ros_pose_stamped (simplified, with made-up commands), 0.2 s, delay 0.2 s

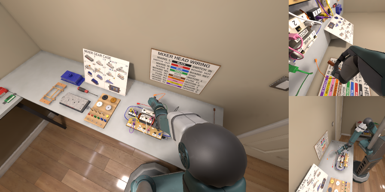R 92 607 183, 52 55 -65, -67 74 9, 0, tips 18 39 107, 19 50 108, 7 46 62. Base. Head 82 58. Camera -51 241 855, 7 52 -85, 99 -14 0
pose: {position: {x: 0.0922, y: 0.6068, z: 0.1827}, orientation: {x: -0.307, y: 0.854, z: 0.190, w: 0.375}}
gripper: {position: 0.0000}
thumb: {thumb_x: 0.0181, thumb_y: 0.0394, thumb_z: 0.1068}
index: {index_x: 0.0194, index_y: 0.0504, index_z: 0.1079}
middle: {middle_x: 0.0069, middle_y: 0.0457, middle_z: 0.0621}
base: {forward: 0.0000, left: 0.0000, turn_left: 0.000}
head: {pan: 1.432, tilt: 1.014}

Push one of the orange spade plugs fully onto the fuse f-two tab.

pose: {position: {x: 0.0652, y: 0.5693, z: 0.1667}, orientation: {x: -0.382, y: 0.774, z: 0.213, w: 0.459}}
gripper: {position: 0.0002}
thumb: {thumb_x: 0.0216, thumb_y: 0.0620, thumb_z: 0.0903}
index: {index_x: 0.0249, index_y: 0.0300, index_z: 0.0904}
middle: {middle_x: 0.0069, middle_y: 0.0457, middle_z: 0.0612}
base: {forward: 0.0002, left: 0.0000, turn_left: 0.000}
